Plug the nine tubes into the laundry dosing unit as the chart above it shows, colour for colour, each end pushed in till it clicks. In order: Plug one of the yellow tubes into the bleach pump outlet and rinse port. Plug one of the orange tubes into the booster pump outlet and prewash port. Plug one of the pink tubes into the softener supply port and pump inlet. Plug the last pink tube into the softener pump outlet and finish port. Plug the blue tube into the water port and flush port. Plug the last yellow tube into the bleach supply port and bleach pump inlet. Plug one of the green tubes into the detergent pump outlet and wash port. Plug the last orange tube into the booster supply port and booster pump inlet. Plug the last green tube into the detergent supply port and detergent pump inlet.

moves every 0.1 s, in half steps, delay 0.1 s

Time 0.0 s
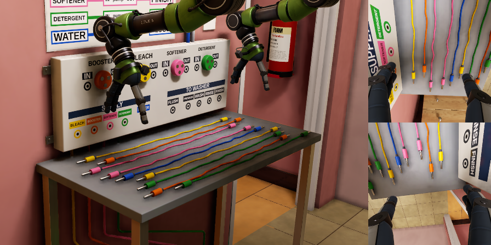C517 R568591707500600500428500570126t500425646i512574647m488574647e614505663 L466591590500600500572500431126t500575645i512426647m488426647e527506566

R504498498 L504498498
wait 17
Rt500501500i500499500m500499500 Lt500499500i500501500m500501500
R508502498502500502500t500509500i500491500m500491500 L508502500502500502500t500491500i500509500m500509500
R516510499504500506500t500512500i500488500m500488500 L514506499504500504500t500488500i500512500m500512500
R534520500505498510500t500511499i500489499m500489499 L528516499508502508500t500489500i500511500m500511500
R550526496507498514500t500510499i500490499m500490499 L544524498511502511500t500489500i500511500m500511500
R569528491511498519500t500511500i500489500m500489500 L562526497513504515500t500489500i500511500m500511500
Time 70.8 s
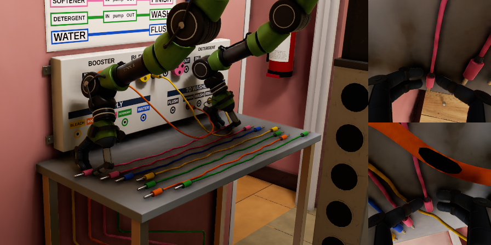C517 R545627676514595529430488571018t500482629i512518631m488517631e584523632 L445626563470594485572512431018t500518629i512483631m488483631e510523547

Rt500504501i500495500m500495500 Lt500496501i500505500m500505500
Rt500504501i500495500m500495500 Lt500496501i500505500m500505500
Rt500503501i500495500m500495500 Lt500496501i500505500m500505500
Rt500498501i500495500m500500499 Lt500502501i500505500m500500499
Ri500495500 Lt500497499i500502499m500504498
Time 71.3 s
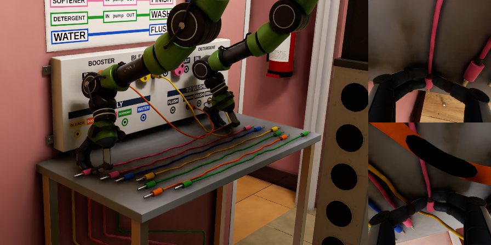C517 R544627676513595530430487571008t500487629i512511630m488513631e584523632 L445627564470594486572513431008t500513629i512489630m488487631e511523547

Rt500508496i500494497m500492496 Lt500487492i500510495m500512494
Rt500517489i500489493m500484492 Lt500480484i500516490m500518489
Rt500523482i500484489m500480488 Lt500478482i500518489m500520487
R504496496504500504500m500480487 L506496498t500481485
R502486494506500508500t500519486 L506488500
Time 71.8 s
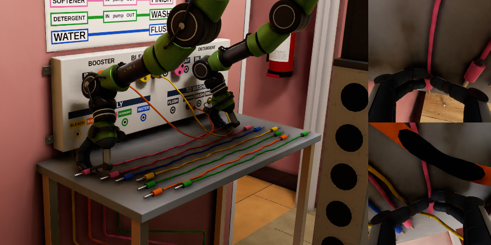C517 R545627676513594530431487571004t500490625i512510630m488513631e585523632 L445627563470594486572513432004t500509625i512489630m488487631e511524547

R500468492507498510500 L508470502
R497450490507496510500t500516489i500485491m500482488 L510454506500504500500t500484489i500516491m500518489
R495434488507490510500t500513492i500488493m500485491 L514440509500510500500t500487492i500513493m500515491
R495428486507484510500t500514491i500487492m500484490 L514438509500514500500
R497446490506486506500 L510454506500512500500t500485490i500515491m500517489
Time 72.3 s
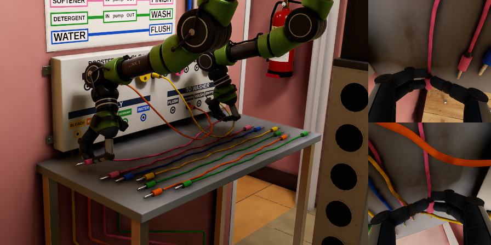C517 R543616674503593536428477566004t500490626i512510630m488512631e597529623 L447617565469594487568512428004t500509626i512489630m488487631e519527543

Rt500516489i500485491m500482489 Lt500483488i500516489m500519488
Rt500518487i500483489m500480487 Lt500486491i500514491m500516490
Rt500519486m500480486 Lt500487492i500513492m500515491
hold
Rm500479486
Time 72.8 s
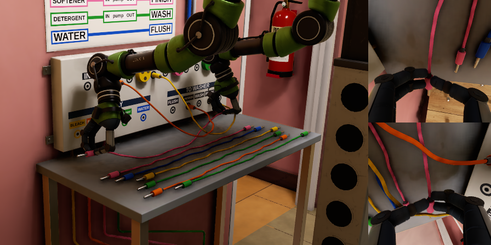C517 R543613674501593537426476563004t500491626i512510630m488513632e599529621 L447614566469594488566512426004t500509626i512489630m488487631e521528542

L504498498
hold
L504498498
hold
hold
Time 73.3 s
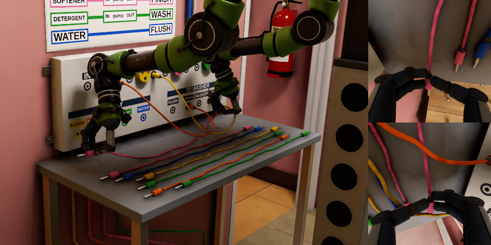C517 R543613673501593537426476563004t500491626i512510630m488512632e599530621 L447614565469594488566512426004t500509626i512489630m488487631e521528542

hold
hold
R502492498504496506500 L506494500500504500500
R500482496507490512500 L508486502500508500500
R498464490509482512500 L512474507500516500500
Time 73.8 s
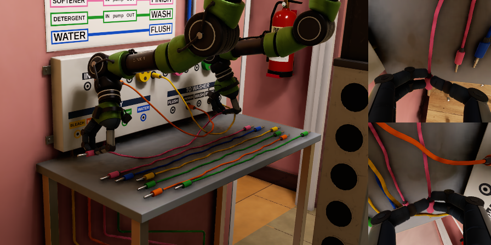C517 R543612673497592539426472561004t500491626i512510630m488512632e602530620 L448613566469594489565512425004t500509626i512489630m488487631e522528542

R497448488510474508500 L514460509500524500500
R495432486508466504500 L515448513500532500500
R493424486508462504500 L517444515498538498500
R491418484510458504500 L519444519498540498500
R489416483512458507500 L521448523498540498500
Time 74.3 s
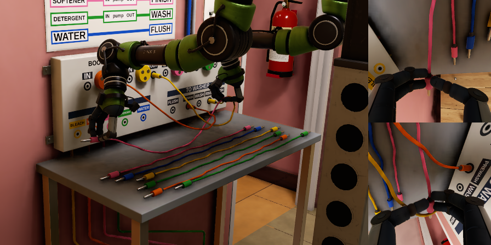C517 R541597670482589542415465538004t500491626i512510630m488512632e611532613 L451603569468595496544511411004t500509626i512489630m488487631e530530538

R491416484512458507500 L525460529500540500500
R491418482512458505500 L528472539500542500500
R487424479512458503500 L532488546500542500500
R479430475512458503500 L531496554500540498500
R468446468510458498500 L531502556500540498500
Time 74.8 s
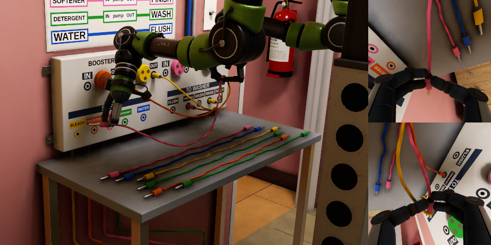C517 R537579666465585540409460505004t500490626i512510630m488512632e619532610 L457597578469595506514510402004t500509626i512489630m488487631e535531536

R456460460508458496500 L531502558500540498500
R446474451504458492500 L533504556500540500500
R441480447502458490500 L533504556500540500500
R437484445503458488500 L531504554500542498500
R437486443505458488500 L529504552500542498500
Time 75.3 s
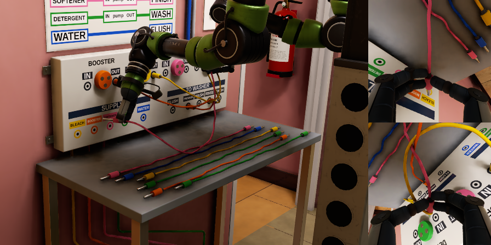C517 R525573656458586530410466474004t500490626i512510630m488512632e614532611 L464598592473595514483510402004t500509626i512489630m488487631e537531536

R437486443505458488500 L522510545500540498500
R437486445505458488500 L514516537502540498500
R442490453503458488500 L505522526502540498500
R446496463503456488500 L497526516500542500500
R453506482505456486500 L492530510500540500500
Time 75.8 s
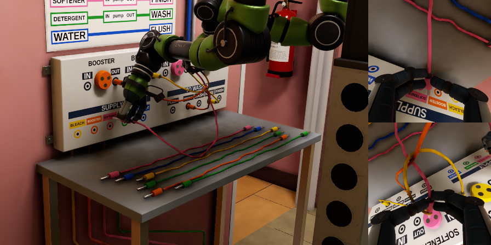C517 R511571645459589519421475445004t500490626i512511630m488512632e604531612 L467602600481596522453510412004t500509626i512489630m488487631e538531536

R460514498505456484500 L490532507500540500500
R469520510503460482500 L490530507500536500500
R477520517501466482500 L492526506500532500500
R483516515501474480500 L494520504500524500500
R489510511499482482500 L496512504500516500500
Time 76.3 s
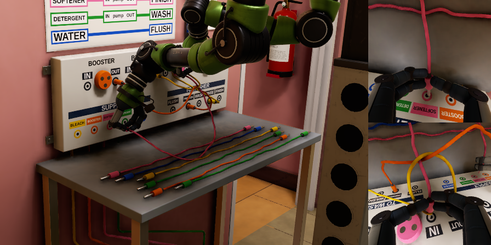C517 R504576646468594509437486423004t500490626i512511630m488512632e596529614 L464609602488596526431510428004t500509626i512489630m488487631e537531536

R496504504499490488500 L500506502500508500500
hold
R502498498
L502498498
hold
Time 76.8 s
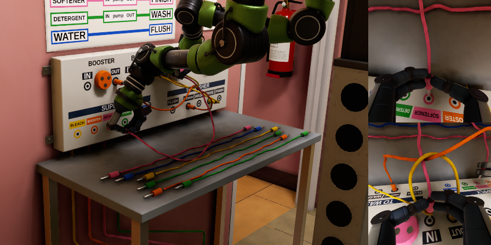C517 R503576647473596508440489421004t500490626i512510630m488512632e593528614 L464610602489596526429511431004t500509626i512489630m488487631e537531536

hold
hold
L500498500
L500498500
L500498500
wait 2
R504498498498504500500
R506498494496508502500
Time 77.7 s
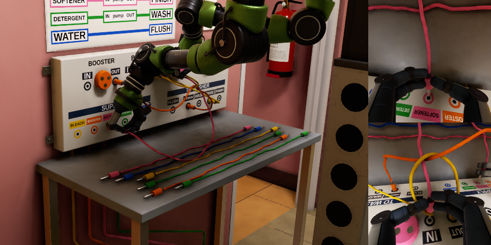C517 R503576647473596507439489421004t500490626i512510630m488512632e593528614 L464610602489596526429511431004t500509626i512489630m488487631e537531537

R510498491490514505500
R515500487486520509500
R521500483479526511500
R525502479475532513500
R527500477473534513500
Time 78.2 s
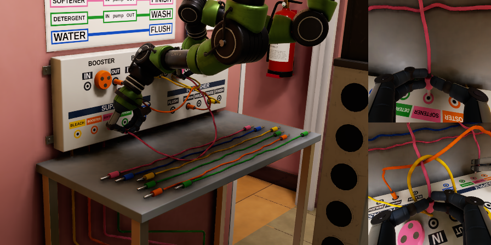C517 R506576644467594501428476435004t500490626i512510630m488512632e596529614 L464610602489596526429511431004t500509626i512489630m488487631e537531537

R527500477473534513500
R527502479473534513500
R523502483473534513500
R521506487473534513500
R518508491473534513500
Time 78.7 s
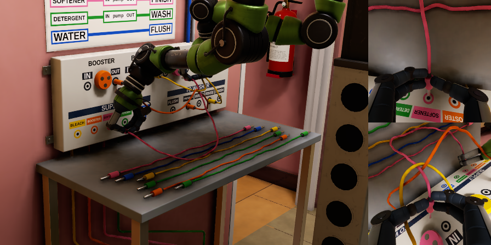C517 R511577639456590492418457463004t500490626i512510630m488512632e603531614 L464610602489596526429511431004t500509626i512489630m488487631e537531537

R518510495473534513500
R516510497473534515500
R516510497473534515500
R514510495473536515500
R514510497473536513500
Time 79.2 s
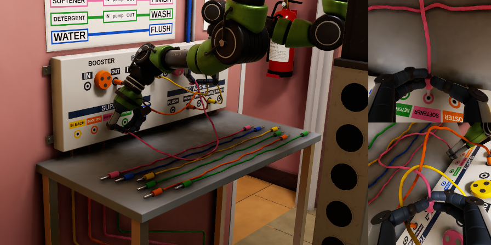C517 R514579638444582488418444496004t500490626i512510630m488512632e611532613 L464610602489596526429511431004t500509626i512489630m488487631e537531537

R514510497475534513500
R514510497477530513500
R512508497479528511500
R510506497484520507500
R506504498490514505500
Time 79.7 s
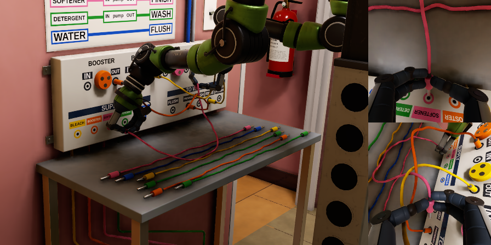C517 R516581638434575489426439527004t500490626i512510630m488512632e617532610 L464610602489596526429511431004t500509626i512489630m488487631e537531537

hold
hold
R502500498
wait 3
R500496500502498500500
R498494500504494498500
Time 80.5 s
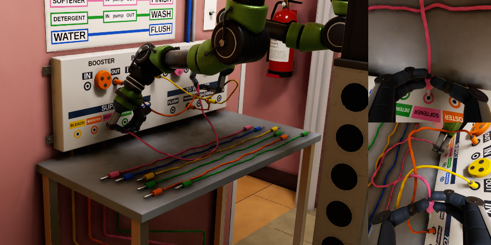C517 R517582638434574489427438529004t500490626i512510630m488512632e618532610 L464610602489596526429511431004t500509626i512489630m488487631e537531537

R496492502510486495500
R494490502516478493500
R490486503523470489500
R488484503525466487500
R488482503527466487500
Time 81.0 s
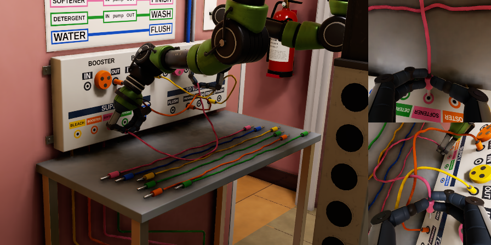C517 R515580638439578488421440510004t500490626i512510630m488512632e613532612 L464610602489596526429511431004t500509626i512489630m488487631e537531537

R488482503527466487500
R488482503527464487500
R488482505527464487500
R488484503527464487500
R486486505527466487500
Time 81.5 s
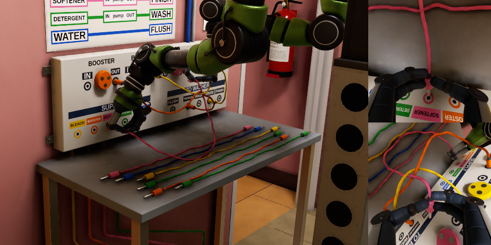C517 R512577640451586490417450476004t500490626i512510630m488512632e606531614 L464610602489596526429511431004t500509626i512489630m488487631e537531537

R486490507527466487500
R483492511527464487500
R481496513527464487500
R479500517527464487500
R481504517529466487500
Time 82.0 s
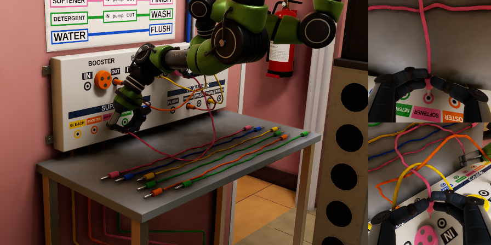C517 R508575642462592496424466444004t500490626i512510630m488512632e599530614 L464610602489596526429511431004t500509626i512489630m488487631e537531537

R481504517527466487500
R481502517525468489500
R483502515522472491500
R487502511516478493500
R494500506512486495500
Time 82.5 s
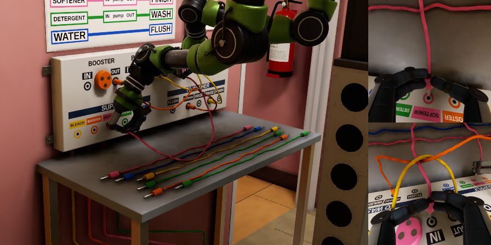C517 R504576646470595506439486422004t500490626i512510630m488512632e594529614 L464610602489596526429511431004t500509626i512489630m488487631e537531537

hold
hold
R502500500
hold
hold
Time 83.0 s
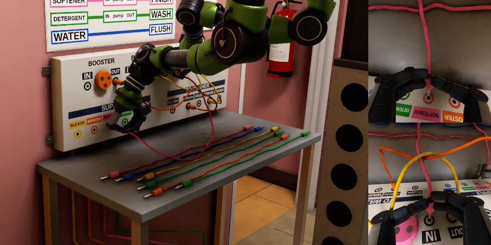C517 R503577647472596508442490419004t500490626i512510630m488512632e594529614 L464610602489596526429511431004t500509626i512489630m488487631e537531537

L500498500500502498500
R500498502498500500500 L498498502498502498500
R498498504 L494498504496502496500
R496500508498502498500 L492498508496502496500
R492500510 L489498511496502496500
R487498513 L485496515
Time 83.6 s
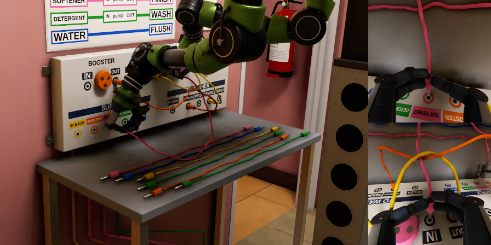C517 R503577648473596507441489420004t500490626i512510630m488512632e592528615 L462610603491597525428511432004t500509626i512489630m488487631e534531539

R483498515 L483498515
R483498517 L483498515
R483498517 L483498517
R483498517 L483498517
R479496519500502500500 L481496521
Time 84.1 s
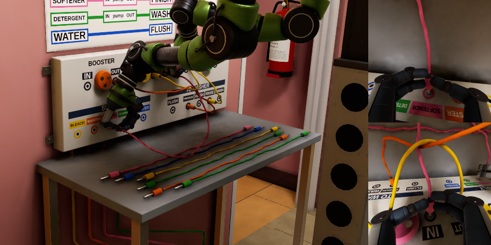C517 R499577651473596507441490420004t500490626i512510630m488512632e588527616 L459610607492597524428511432004t500509626i512489631m488487631e530530544

R473496523500504500500 L475492527t500485490i500515491m500517489
R471496527500506500500 L470492533t500483488i500516489m500519488
R466492530500506502500 L470492535t500481486i500518488m500521487
R462492532 L464490540
R460490534500504502500 L458488546m500521486
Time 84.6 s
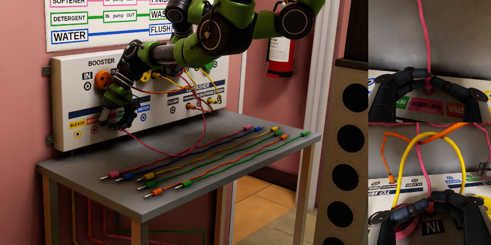C517 R495576655474596508438490422003t500490626i512510630m488512632e582524618 L456610609493597523428511432004t500509626i512488631m488487632e526528548

R462492530500504502500 L462486542i500519487
R464492530
R473496525 L477490529
R483498515 L485492517
R492502508 L492496510
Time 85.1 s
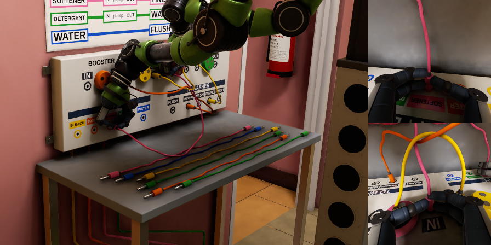C517 R495576655474596508437490423003t500490626i512510630m488512632e581524619 L455610610493597523428511432004t500509626i512488631m488487632e525527550

R498504504 L498498502
R500504502
R498504504 L498498504
hold
hold
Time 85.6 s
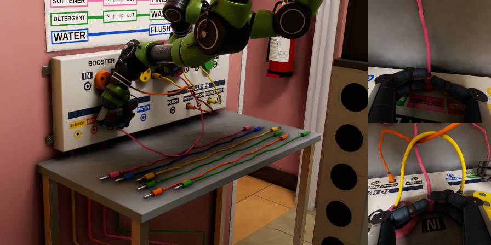C517 R495576655473596509437489423004t500490626i512510630m488512632e583525618 L455610610492597524428511432004t500509626i512489631m488487632e527528548

Ri500483489
R498504504500500502500t500513491i500489492m500485489 Lt500487491i500513491m500515490
Rt500500499i500500498m500497495 Lt500500499i500502496m500503495
R500504504500500504500t500491503i500508500m500506498 L498496504t500510503i500494499m500495498
R500500502502500506500t500489504i500510501m500507499 L498494504t500512504i500492500m500493499
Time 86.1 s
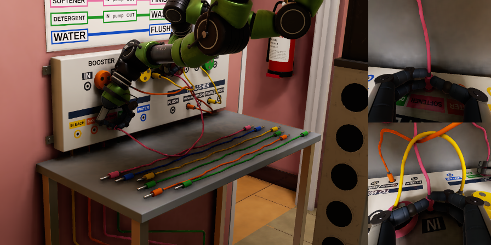C517 R495576655473596509437489423005t500490625i512511629m488513631e583525618 L455610610492597524428511432006t500510626i512488631m488487631e527528548

R502494502502500510500t500490505i500508502m500506500 L500490500m500495501
R508482498501500512500t500491503i500507501m500504500 L504478492i500495500m500496501
R516468495503502514500t500492502i500502500m500502500 L511466487500498502500i500498500
R531456484503506518500t500493501i500501500 L519456479500490502500
R546452468501514522500t500497500 L529454471500482502500
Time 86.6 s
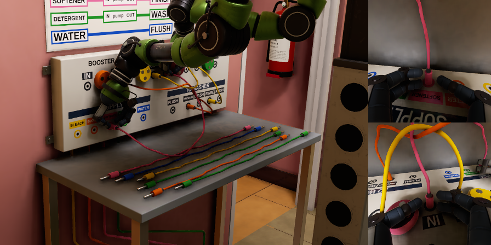C517 R496573654465593511437485424027t500476630i512520630m488520630e590528616 L455606609492597524428511431024t500521630i512480631m488481631e529529545

R566458451499524524500t500502499 L542456462502472502500
R581464438497532524500t500504499 L554462455502464504500
R591480444493538520500t500504499 L561474451502458504500
R592494463491542516500 L559482451500454504500
R592514497491544512500 L551488450500454502500
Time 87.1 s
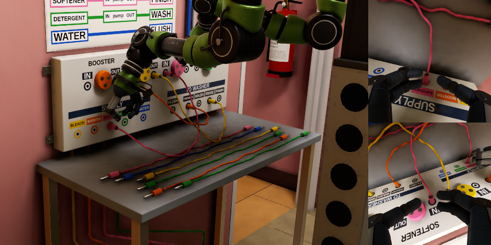C517 R511565644453586518425472440025t500478629i512520630m488520630e610532611 L465598600484596522448511415024t500521630i512480631m488480631e538531536

R591530525494544508500 L539492446500454502500
R592540549494544504500 L523498441500454502500
R593544559494544500500 L509502436500454502500
R593546563494544496500 L493506432500454502500
R593548565496544494500 L486510427500454502500
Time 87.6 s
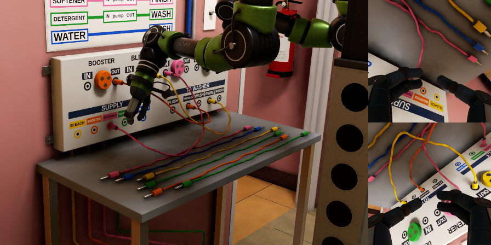C517 R532572652457585530411466470024t500478629i512520630m488520630e624532609 L471597587476596515481510402024t500521630i512480631m488480631e543532530

R593550565496544494500 L478512427500454502500
R591548567496544494500 L476514429500454502500
R589550564496546494500 L477514429498454502500
R585550560496546494500 L477514429498454502500
R572556550494544492500 L481516437500454502500
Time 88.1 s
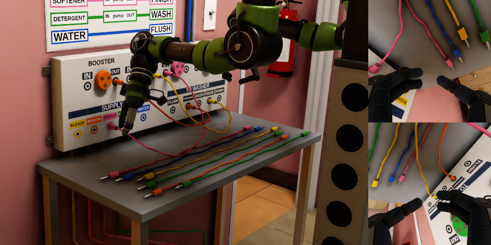C517 R553584667473588539405470504024t500478629i512520630m488520630e627531605 L466600571471596505517510402024t500521630i512480631m488480631e543532529

R554564539492544492500 L483524447500454504500
R531574524492544494500 L490534463500454504500
R515582513492544496500 L493542478500454504500
R504586504492544496500 L498550490500454502500
R502588500492544496500 L500552496500454502500
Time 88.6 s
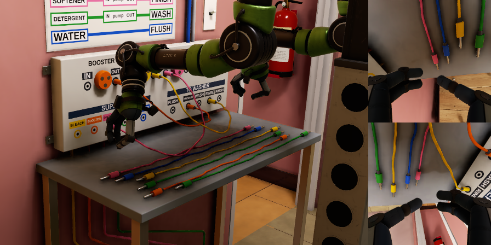C517 R562600674491591540411475538024t500478629i512520630m488520630e619532609 L462608561469595494550511414024t500521630i512480631m488480631e538532532

R500582498492542494500 L502550498500458502500
R500572498492536494500 L502544500500464502500
R500550500490526492500 L502532500500472502500
R500532500489516489500 L502520500502482500500
R500514500492508492500
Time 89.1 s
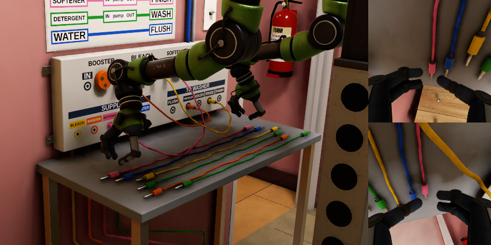C517 R562617674507594534424483562024t500478629i512520630m488520630e608531618 L462618561470594484573512432024t500521630i512480631m488480631e532531536

R500506500496504496500
R502500498 L502500498500500500500
hold
hold
R502506500 L500504502
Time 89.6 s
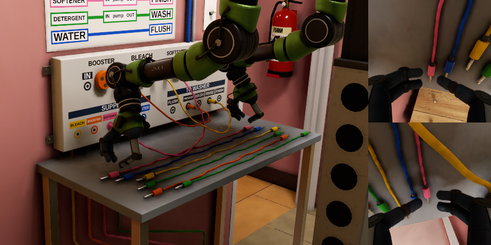C517 R562618674511594531425487565024t500478629i512520630m488520630e606531619 L462619561471594484574512434024t500521630i512480631m488480631e532531536

R502514500500498500500 L498512502
R504524500 L496522504500498502500
R504532498500496500500 L496528504
R504534498 L498530502
R502530498 L500530500
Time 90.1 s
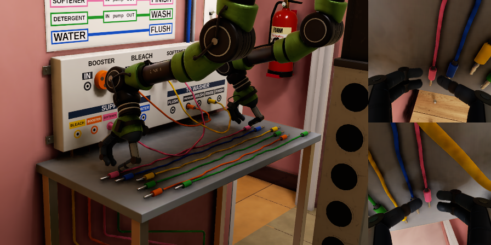C517 R563623674511594531424488564024t500478629i512520630m488520630e605530620 L461623561470594484575512435024t500521630i512480631m488480631e528530538

R502522498 L502524498
R502516498 L502516500
hold
R500506500t500500501
hold
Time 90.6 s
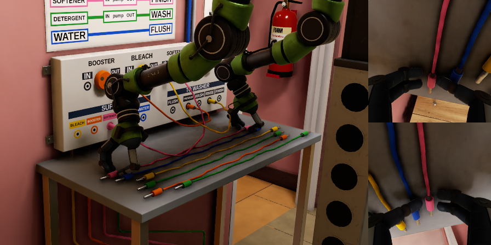C517 R563627674511594531424488563023t500480628i512520630m488520630e603530621 L461626562471594484575512435022t500519628i512480631m488480631e526529540

Rt500502502i500496500m500496500 Lt500498502i500504500m500504500
R500504500500500500500t500503501m500495500 Lt500497502i500505500m500505500
R500504500i500495500 Lt500497502i500505500m500505500
Rt500503501i500495500m500495500 Lt500497502i500505500m500505500
Rt500503502m500495501 Lt500497502i500505500m500505500
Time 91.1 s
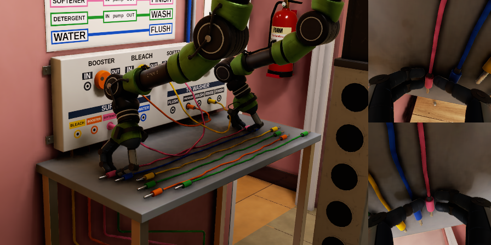C517 R563627674511594531424488563015t500484628i512516630m488515630e603530622 L461627562471594484575512435012t500514628i512485630m488485631e526529540

Ri500496501m500495500 Lt500501501i500505500m500502500
Ri500496501m500498500 Li500502501m500500499
Rt500497501i500496500m500500499 Lt500492495i500506497m500508496
Rt500499501i500500501m500499499 Lt500483488i500513492m500515491
Rt500508496i500494497m500492496 Lt500478482i500518489m500520488
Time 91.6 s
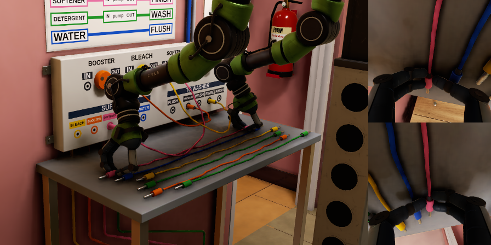C517 R563627674511594531424488563009t500486628i512511630m488512631e603530622 L461627562470594484575512435006t500511628i512488630m488487631e526529540

Rt500517489i500488493m500485492 Lt500480484
Rt500522482i500483489m500480488 Lt500482486m500520487
Rt500520484m500480487 L504502496
R502496498t500518486 L504496496502500502500
R500488496 L506486498504500506500
